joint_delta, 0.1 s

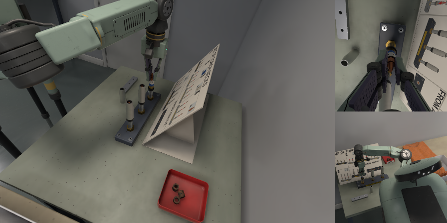R joints 17 115 -80 98 -64 96 157, 613 290 150, 0 0 -100, 95 31 0, 10. Torso joints 618. Base. Camera 899 -192 526, -26 65 -71, 86 49 14

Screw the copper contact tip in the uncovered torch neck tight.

R500499500500499500495510 B500500500
